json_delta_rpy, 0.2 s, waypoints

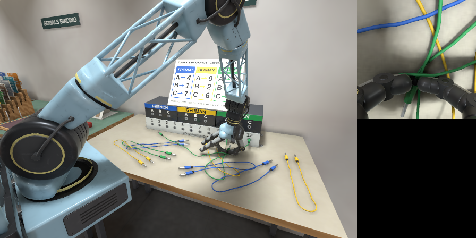R 733 -89 8, 6 14 -99, -50 86 9, 7, tips 0 -19 159, 30 125 157, 0 11 160, -30 124 157. Base. Camera 5 -466 501, 66 66 -36, 70 -72 -2

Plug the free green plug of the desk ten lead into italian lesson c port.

{"arm": {"position": {"x": -1.2, "y": -0.5, "z": -0.1}, "rotation": {"roll": 0.1, "pitch": 0.1, "yaw": 0.0}, "grip": 0.01, "thumb": {"thumb_x": 0.0, "thumb_y": 1.0, "thumb_z": -1.0}, "index": {"index_x": 0.0, "index_y": 0.0, "index_z": 0.1}, "middle": {"middle_x": 0.0, "middle_y": -3.5, "middle_z": -0.4}, "ring": {"ring_x": 0.0, "ring_y": 0.0, "ring_z": -0.1}}, "base": {"forward": -0.1, "left": 0.0, "turn_left": 0.0}}
